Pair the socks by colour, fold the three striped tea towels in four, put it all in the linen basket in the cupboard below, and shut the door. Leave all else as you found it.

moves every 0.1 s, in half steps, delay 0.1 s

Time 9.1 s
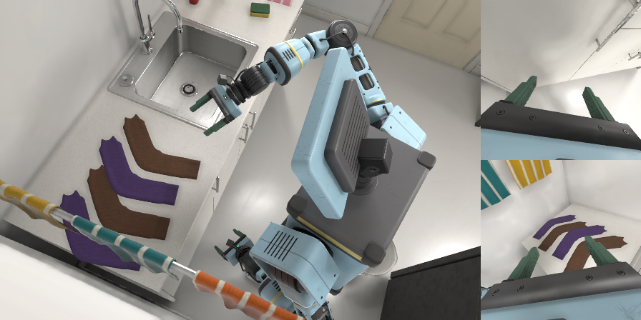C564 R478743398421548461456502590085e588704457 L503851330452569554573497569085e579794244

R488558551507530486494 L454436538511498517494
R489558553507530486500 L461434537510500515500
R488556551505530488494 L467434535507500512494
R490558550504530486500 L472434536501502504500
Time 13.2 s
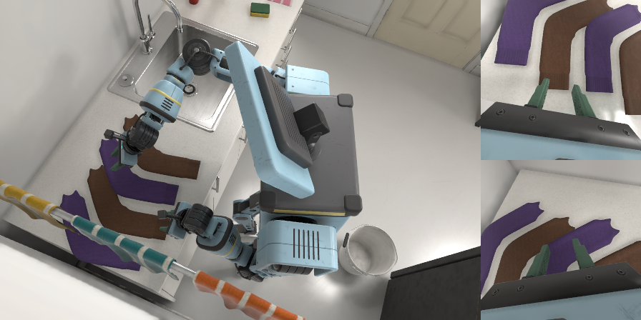C564 R399791375439579488481500598045e469723444 L451799326444582514524500597045e531809297

B523496547
B518497536
B512498526
B506499515
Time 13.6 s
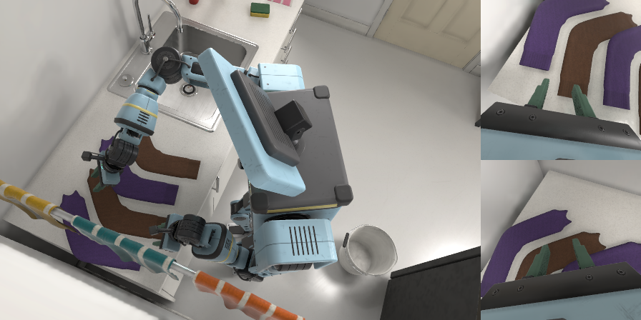C564 R389791358441579481469500595045e451723435 L446799316443582507512500599045e529809296

hold
hold
hold
hold
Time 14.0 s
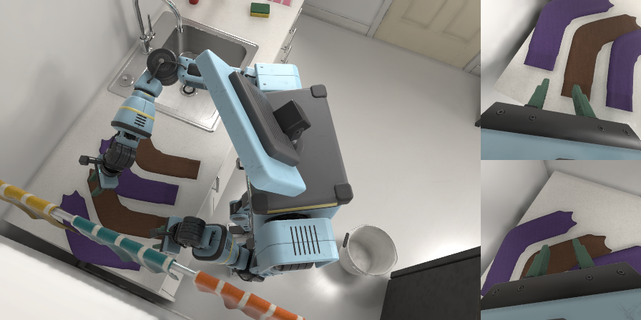C564 R389791357441579481468500595045e450723435 L447799315443582507512500599045e530809296

hold
R480504491 L484500490
R462510482500498500497 L467502478500502497497
R444522473500496497500 L450508468499504493500
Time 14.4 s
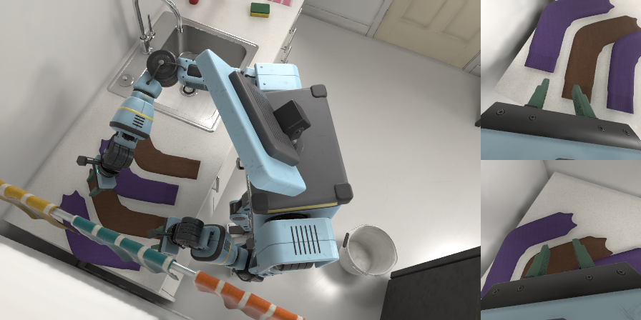C564 R385792355441579480468500595045e449724431 L443799313443582507512500599042e526809295

R435534471500496497500 L444516466499504493500
R436542470500496497500 L445522468498504494500
R444546473502496499500 L450526471498502494500
R450550477502496499500 L456530474499502493500
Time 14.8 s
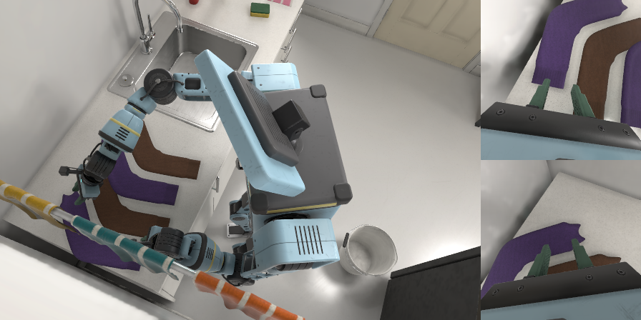C564 R372801349444580479465500594042e449733417 L431803306448585507515500599042e518806292

R455554480 L461534481501504494497
R467548485500498500497 L470536486
R481538492500498500497 L482534491
R490526498 L492528496
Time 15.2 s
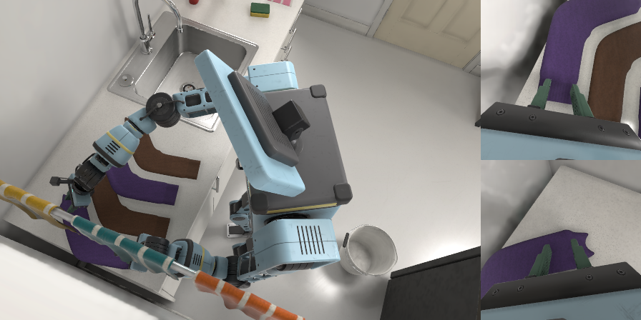C564 R364811346446581478463500593039e451743405 L425811302451587509517500599039e516805289

R497520500 L497522500
R500518500 L500518500
R500518500 L501516502
L503512500
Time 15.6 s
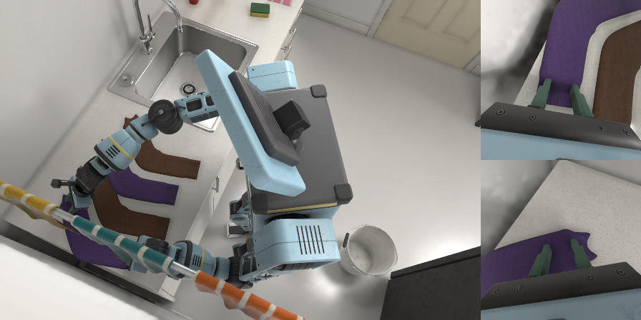C564 R364815346445581478463500593039e452746402 L424814302450586508516500599039e518806289

hold
hold
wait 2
R500504500500500500493 L500512500499500496493
hold
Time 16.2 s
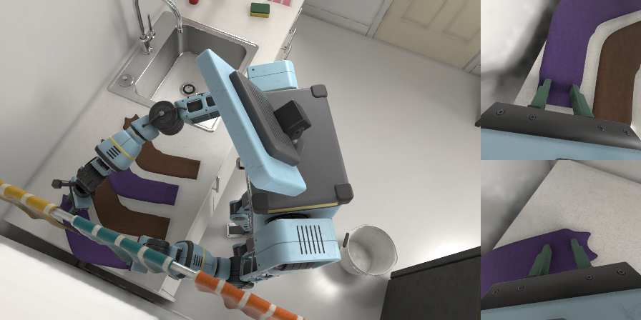C564 R364815346445581478463500593039e452746402 L424814302449586509516500599039e518806289

hold
hold
R499504498500500497493 L502512499499500498493
hold
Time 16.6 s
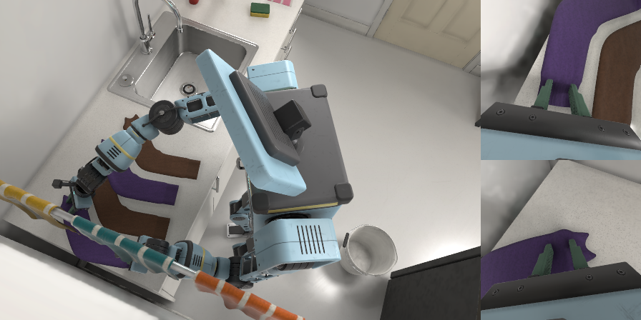C564 R364815346445581478463500593026e452747402 L424814303450586508516500599027e518806289

hold
hold
R500504500500500500493 L500512500500500497493
hold
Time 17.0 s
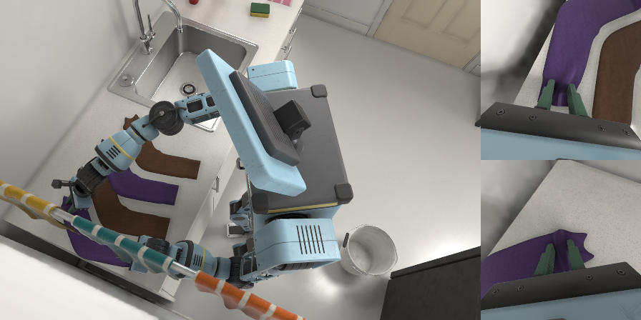C564 R364815346445581478463500593020e452747402 L424814303449586508517500599020e518806289

hold
hold
R498504501502502499493 L502510499499500496492
hold
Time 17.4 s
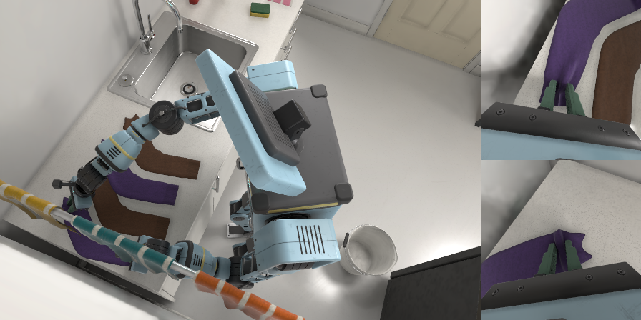C564 R364815346445581478463500593012e452746402 L425814303450586509517500599012e518806289

hold
hold
R500504500500500500496 L499510498499500498495
hold
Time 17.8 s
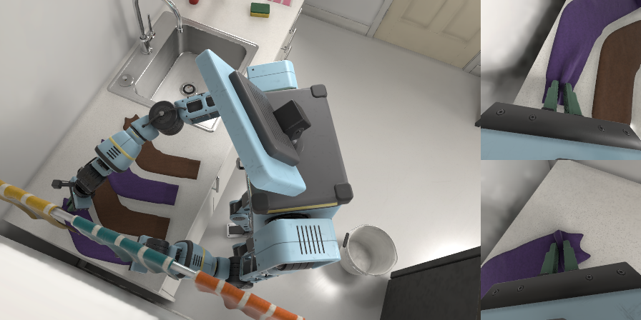C564 R364815346445581478463500593006e452746402 L424814303450586508517500599006e518806289

R498504501
hold
R500504500499500498495
hold
hold
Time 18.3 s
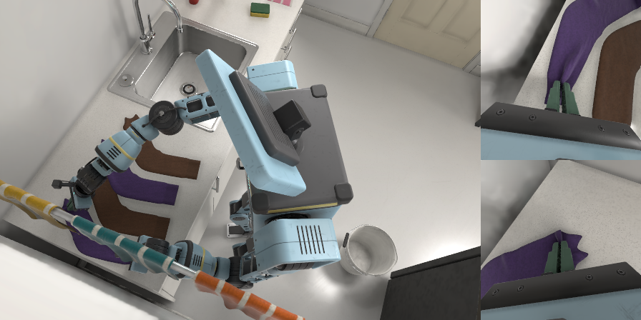C564 R364815346445581478463500593003e452746402 L424814303450586508517500599006e518806289

R498504501502500499500
hold
hold
hold
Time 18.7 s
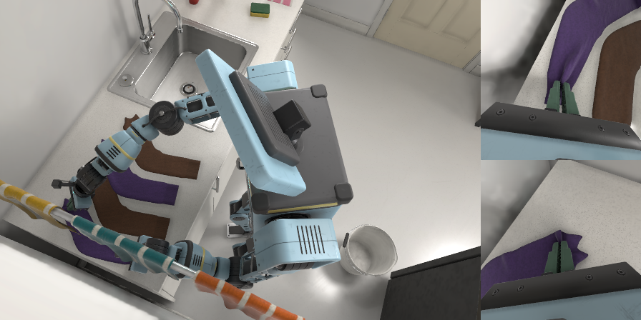C564 R364815346445581478463500593003e452747402 L424814302450586508517500599006e518806289

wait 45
R498486501e494482508 L500490500
R497464503e488468517 L500468503
R497438505e489456527 L497440505500498500495
R500426510e490452532 L499426508
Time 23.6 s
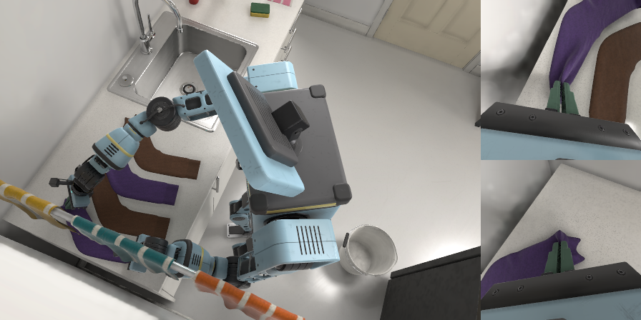C564 R364808346445581478463500593003e450741405 L424807303450586508516500599004e513804290

R501424514e491452533 L500422513
R498432517e493458532 L500430516
R500444518e494466531 L500442518
R501456520e497472531 L501456520
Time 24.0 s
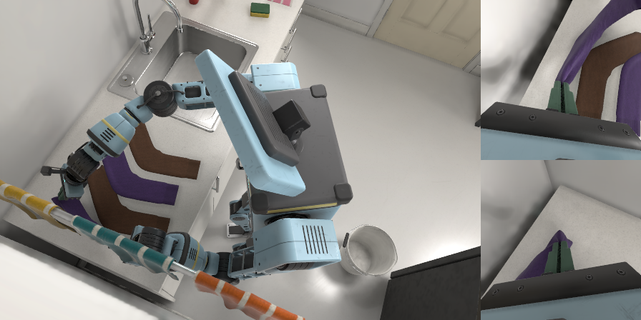C564 R364792350446581479463500593003e449731413 L424792306450587508516500599003e504800292

R501460523e499474530 L501458523e470480501
R502462524 L502458527500502500500e461468437
R506456536 L505454540e449448391
R509454552 L511458551e443434402
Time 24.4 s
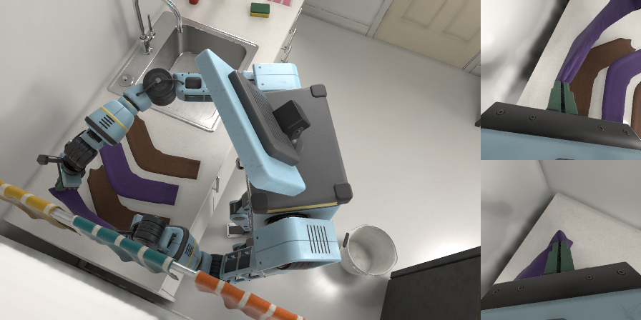C564 R364783356445581479463500593003e449725421 L424782313450586507516501599003e495792281

R514472564 L517476561503500497500e456450450
R519494570 L520496569e472472492
R521504576 L524504576e479482512
R524504579 L526504579e477482519
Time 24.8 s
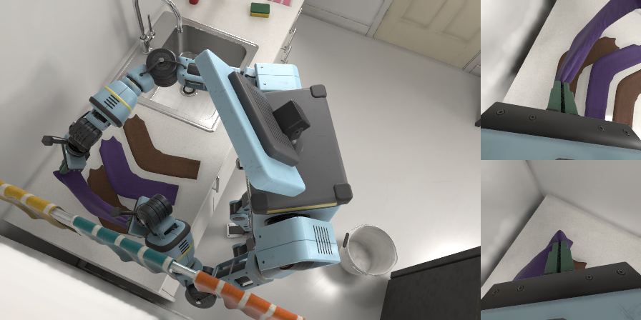C564 R368779371445581479463500593003e451721437 L429778327450587508516500599003e487784277

R527514574 L528512575e479482515
R526522566 L529522567e482482507
R529540557 L529538557e488482492
R531558550 L531558550e494486487
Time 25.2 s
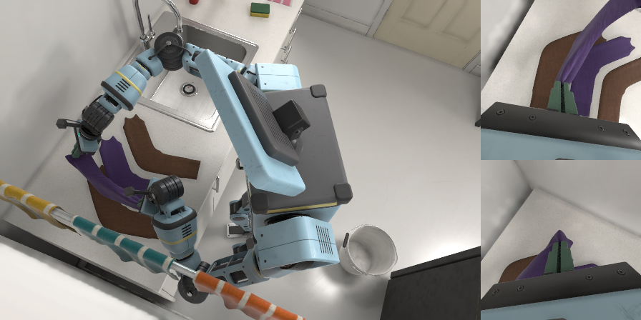C564 R374784386446581478463500593003e456721452 L435783342450586508516500599003e483780278

R531564547 L533564546e504506499
R531560547 L533560546e513522515
R533558546 L534558544
R533558543 L534558542
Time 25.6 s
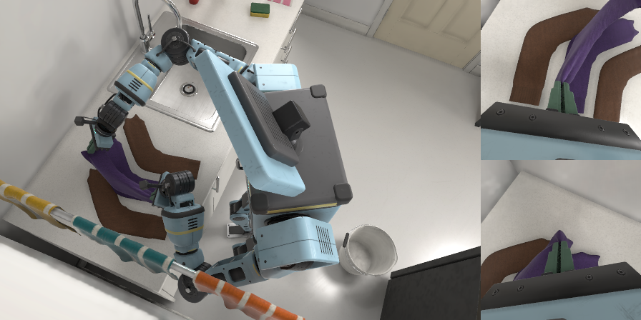C564 R382797396446581478463500593003e460727462 L442797352450586508516500599003e485783280

R530562540 L533560540
R528562537 L529560538
R521552529 L521550529
R514536520e509512511 L515534519
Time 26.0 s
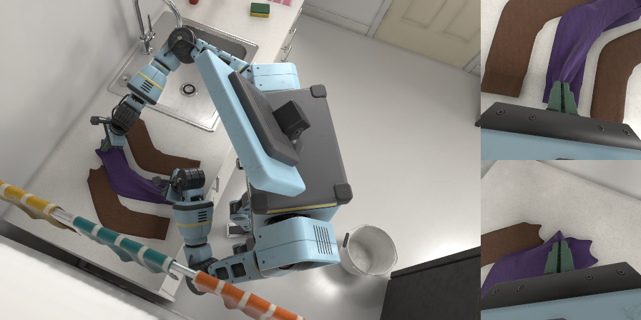C564 R388810404446581478463500593003e464733468 L448809360450586508516500599003e490789285

R506518508e503502503 L509518508
hold
hold
R500500500501500502500
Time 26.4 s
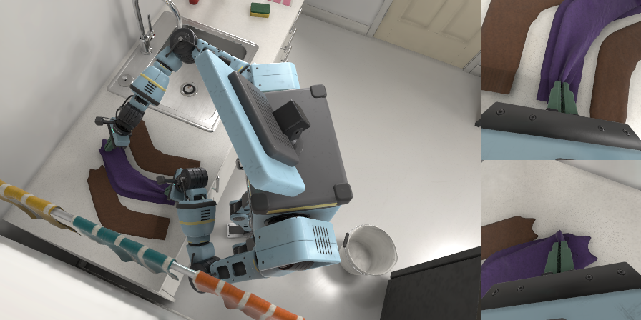C564 R389812405446581478463500593003e465733468 L449811361450586508516500599003e491790286

hold
hold
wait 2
R501502502
hold
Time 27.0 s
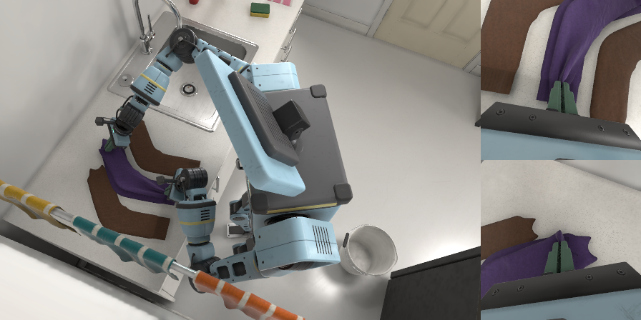C564 R389812405445581479463500593003e465734468 L449811361450586508516500599003e491790286

hold
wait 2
R498508504 L502508499
R496514508500500500510 L504514499500500500510
R497512505500500500507 L503510500500500500507
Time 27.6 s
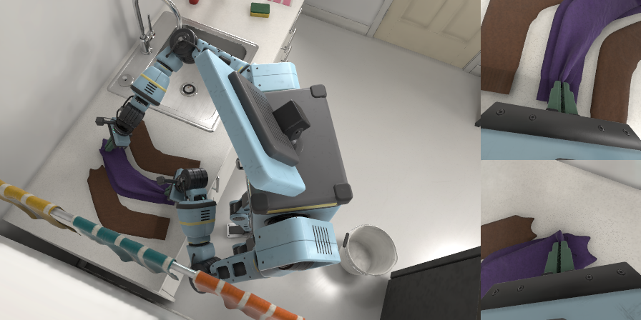C564 R389814406445581479463500593006e465734468 L450813361450586508516500599003e492790285

hold
hold
R500500500
hold
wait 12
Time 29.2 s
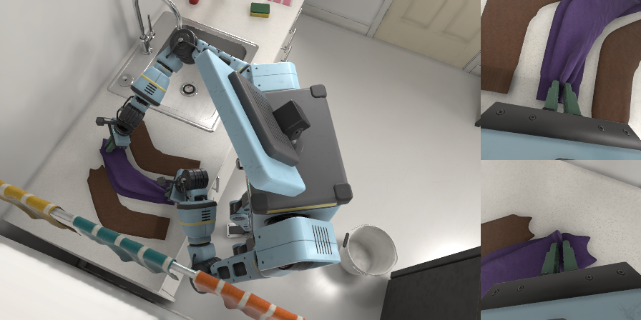C564 R389814406445581479463500593010e465735468 L450813361450586508516500599011e492790285

hold
hold
hold
hold
hold
hold
hold
hold
hold
hold
hold
hold
hold
hold
hold
hold
hold
hold
hold
hold
hold
hold
hold
hold
hold
hold
hold
hold
hold
hold
hold
hold
R500500500500500500511 L500502500500500500510
hold
hold
hold
hold
hold
hold
L500500500
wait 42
R500500500500500500510 L500500500500500500511
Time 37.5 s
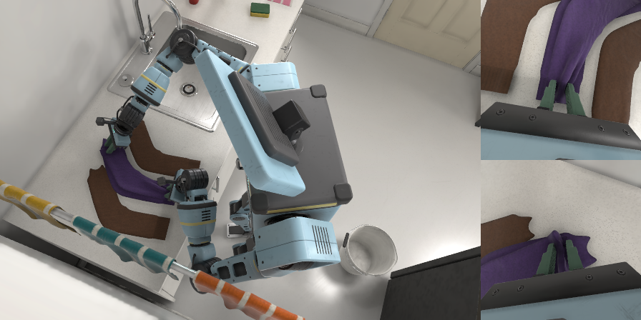C564 R389814406445581479463500593021e465735468 L450813361450586508516500599020e492790285

hold
hold
hold
R500500500500500500511 L500500500500500500511
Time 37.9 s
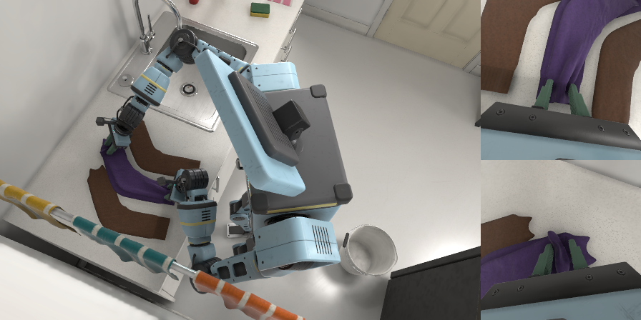C564 R389814406445581479463500593031e465735468 L450813361450586508516500599031e492790285

hold
R500496500 L499498498
R502478496 L501478494500500500497
R502458490 L502458490
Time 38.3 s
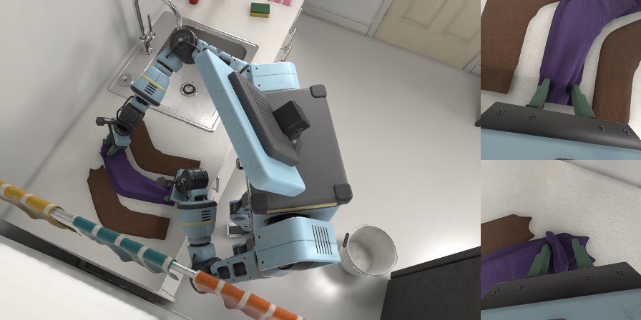C564 R389813406445581479463500593042e465734469 L450812361450586508516500599042e491790285

R504450489 L504448489e482482500
R504454489500500500497 L504454489
R502472493 L502472493
hold
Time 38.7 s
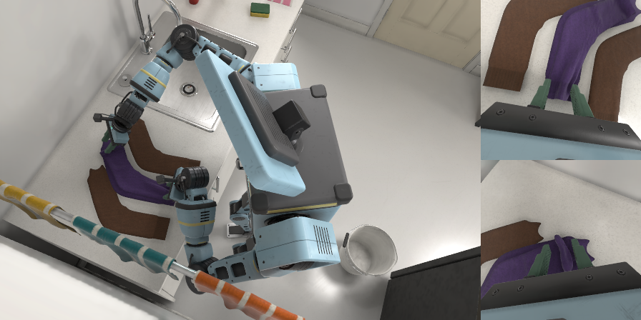C564 R389803403445581478463500593039e466730470 L450802359450586508516500599039e488787285

R500500500 L498500501
hold
hold
hold
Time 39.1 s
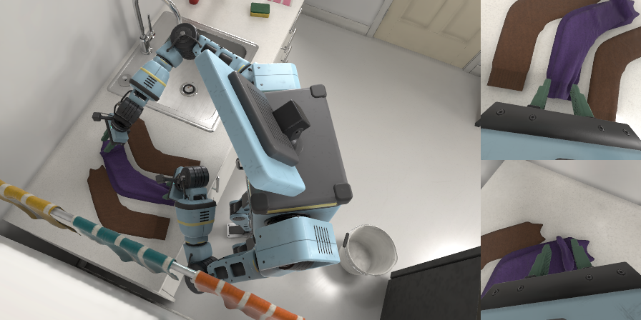C564 R389803403445581478463500593039e466730470 L450802359450586508516500599039e488787285

R498502478 L496500480
R495502453e476496465 L493502457
R491502430 L489504436
R489502421500500500497 L487506428500500500497
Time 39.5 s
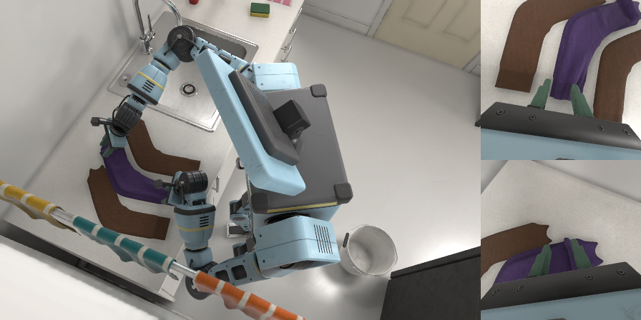C564 R388802394445580478463500593039e461729463 L449802351450586508516500599039e490787277

R490512422 L487512428
R487510428 L485514432
R488520435e473512439 L485522437
R487528441 L487532443
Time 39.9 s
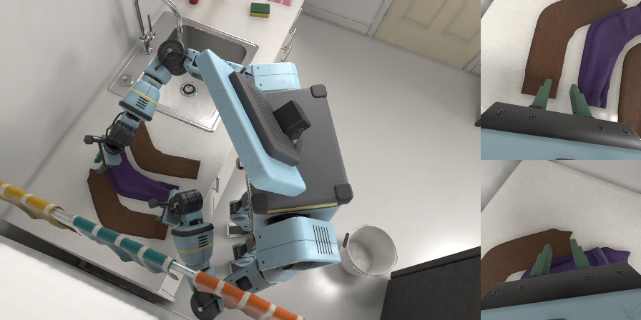C564 R385806378445581478463500593036e455733450 L446806336450586508516500599036e496786263

R488532458 L488534458
R492532475 L491532474
R497528490 L497526490e510498484
R501522494 L499520493
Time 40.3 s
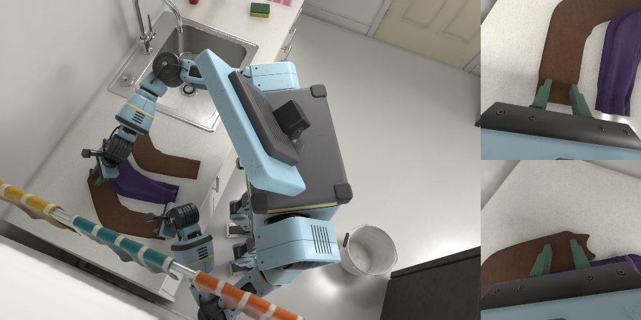C564 R384813372445581478463500593036e452737443 L444813330451587508517500599036e501787257

R499516496 L498514491
R497516497 L498516491
R502512496
hold
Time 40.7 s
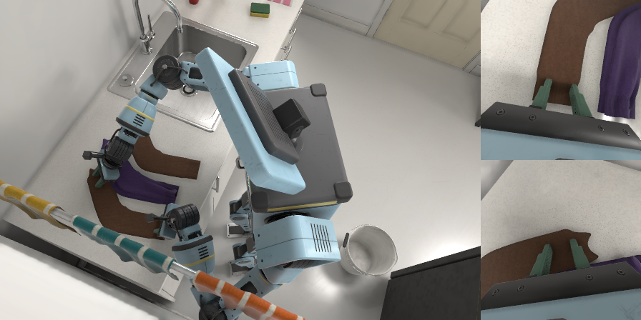C564 R383815372445580478463500593036e453739442 L444814330450586508516500599036e501787256

R502508496 L501512492
hold
R502506496500500497500
hold
hold
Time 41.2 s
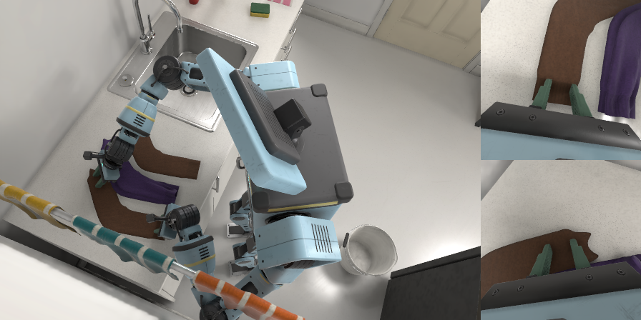C564 R383815372445580478463500593036e453739442 L444814330449586508516500599036e501787256

hold
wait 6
Le516518510
Le529534523
L499510496e537542532
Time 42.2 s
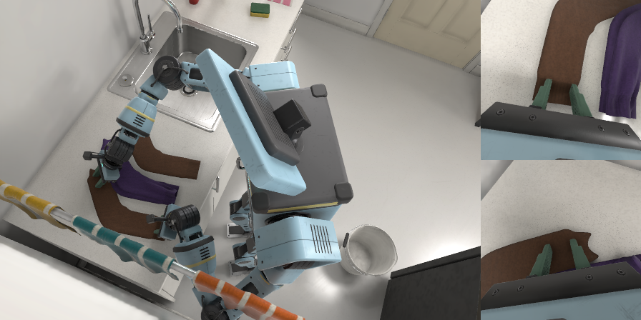C564 R383815372445580478463500593036e453739442 L444814329449586509516500599036e504790258

Le538542536
Le537540539
Le530530530
hold
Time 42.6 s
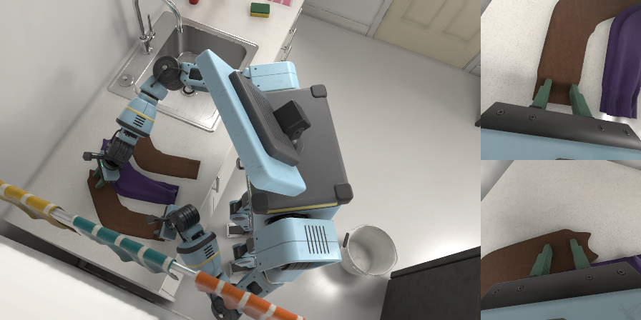C564 R383815372445580478463500593036e452739442 L444814329450586508516500599036e511798266

hold
R500508500502500499492 L499510498500500497492
hold
hold
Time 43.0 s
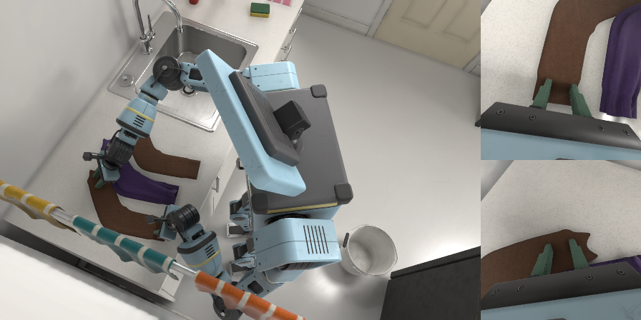C564 R383815372445580479463499593029e452739442 L444814329450586508516500599029e511798266

hold
R501508502499500498494 L500510500499500498494
hold
hold
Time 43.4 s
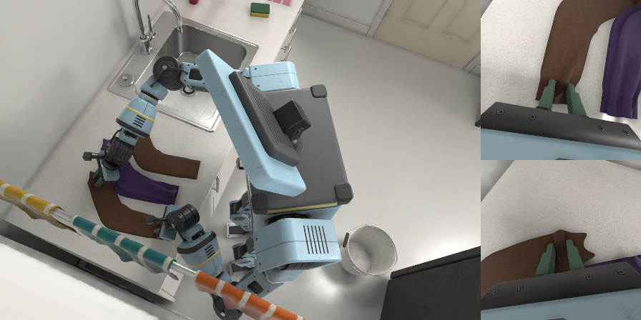C564 R383815372445580478463500593023e453739442 L444814329450586508516500599023e511798266

hold
R501508502502500499494 L500510500500500497494
hold
hold
R500506500500500497500
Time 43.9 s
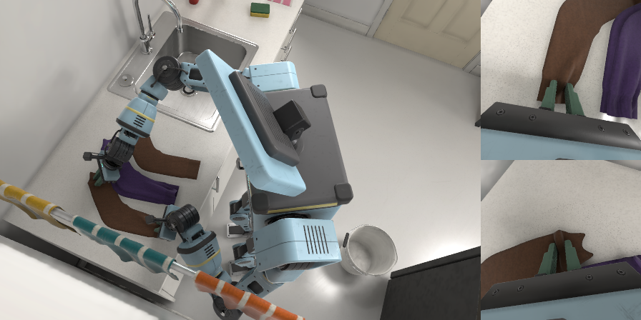C564 R383815372445580478463500593017e453739442 L444814329450586508516500599018e511798266

R500506500500500497494 L500510500500500500493
hold
hold
R501508502502500499496 L501508502500500497496
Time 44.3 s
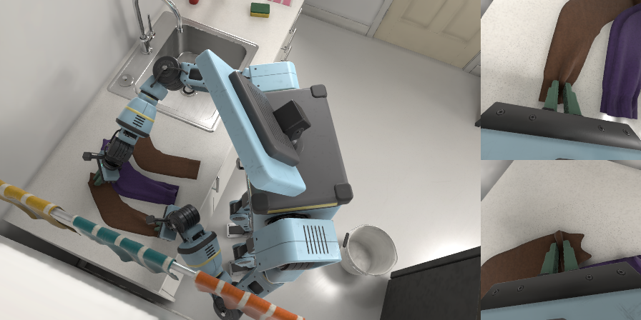C564 R383815372445581478463500593012e452739442 L444814329449586508516500599011e511798266

hold
hold
L500508500
R501506502499500498495
hold
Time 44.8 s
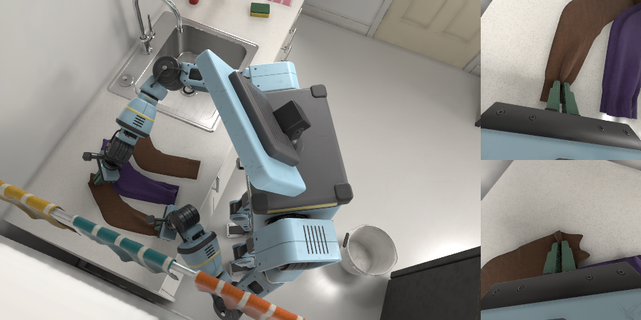C564 R383815372445581478463500593003e453739442 L444814329450586509516500599006e511798266

R501508502502500499500
hold
hold
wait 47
R497488497 L497490497
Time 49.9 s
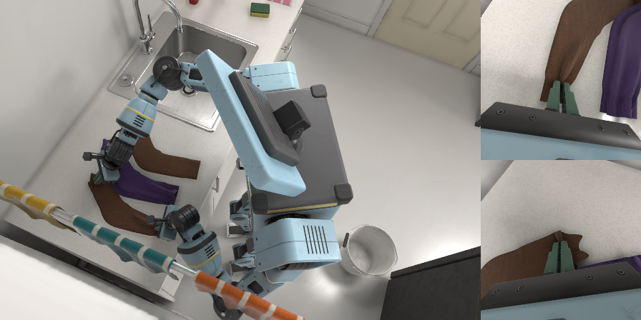C564 R383815372445581478463500593003e453739442 L444814329450586509516500599006e511798266

R495468494 L495468494
R492442494e497462500 L492444494500500500495
R493428495e498454504 L493430495
R494428499e501456507 L493426501500504500500
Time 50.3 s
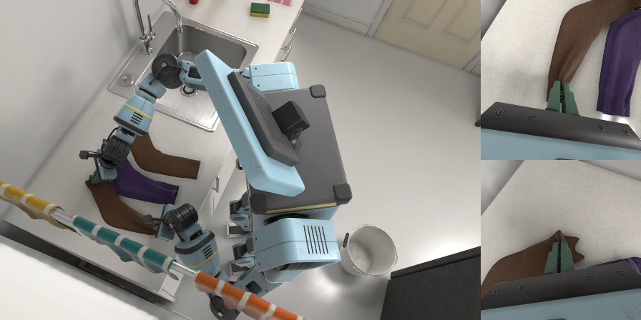C564 R382806371445581478463500593003e452732442 L443805327450586508516500599003e505795267

R495432507e503462513 L494428508501508504500
R497424521e509458526 L495424522503514510500
R504424533e514458535 L501422536504520515500
R508428545e520462546 L505426547503524516500
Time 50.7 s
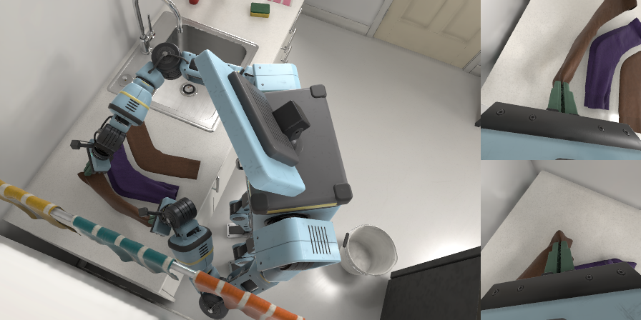C564 R381789373445581479463500593003e454723448 L441788331447583514524499597003e497790270

R512440552e524468551 L509436558504524515500
R513464557 L511460561505520512500
R514484561 L514480564503514510500
R519498567 L519496570502508506500
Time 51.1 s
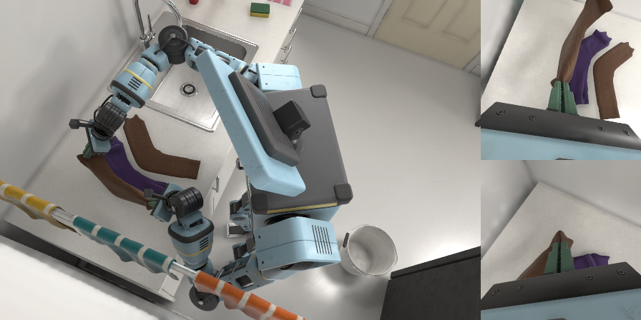C564 R384778385446581478463500593003e459719459 L444776343441577525539500592003e491788277

R523504575 L524502573
R524508576e542502561 L525506575
R526512572500500500500e543502555 L526512572
R525524562 L528526562
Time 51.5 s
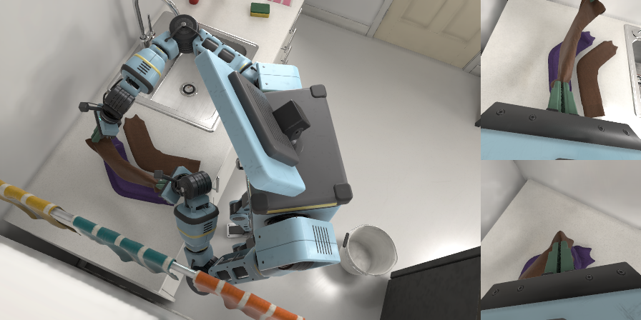C564 R389779401445581478463500593003e468719472 L449777359440576527541500591003e489788290

R526540554 L529540554
R528556550 L529552548
R528560547 L528558547
R530558545 L531558544
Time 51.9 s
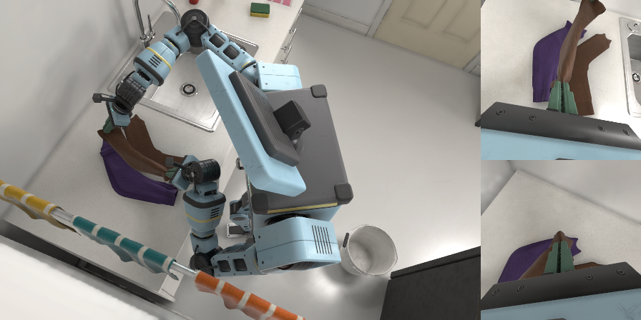C564 R395788412446581478463500593003e476725481 L455786371440576527541500591003e494792296

R531554544 L533556543
R531556544 L533554543
R532558541e529516523 L533556543
R529560541e527514520 L530558540
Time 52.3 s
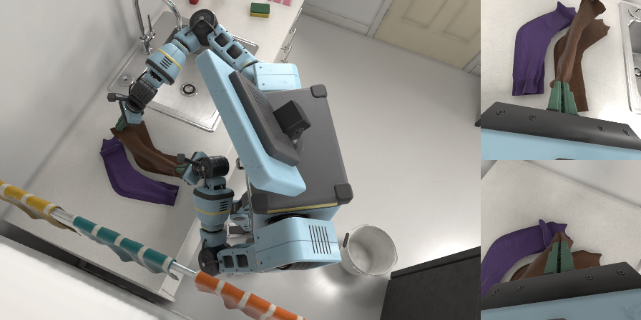C564 R402800422446581478463500593003e483729487 L462798381440576527541500591003e500797300

R525558536 L526558535
R520548528 L521546529
R515534519 L515532519e508506504
R508518509 L506518508
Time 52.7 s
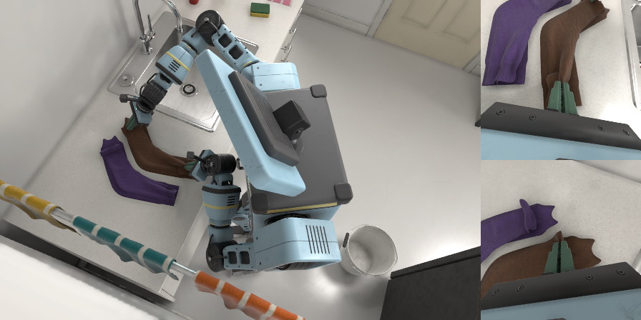C564 R408811429446581478463500593003e487732489 L467809388440576527541500591003e504799303

hold
hold
hold
hold
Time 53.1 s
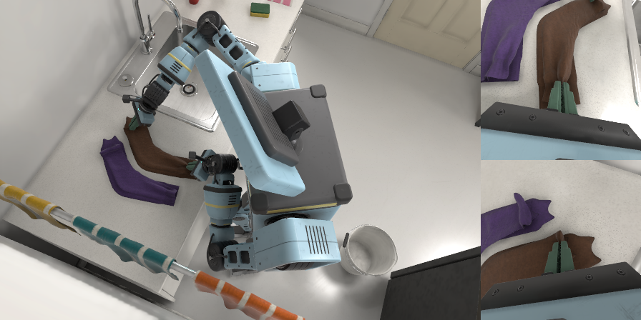C564 R408813430446581478463500593003e487733489 L468811388440576527541500591003e504799302

hold
R498506504 L502506499
R495510507500500500510 L504510499500500500510
hold
R500502503
hold
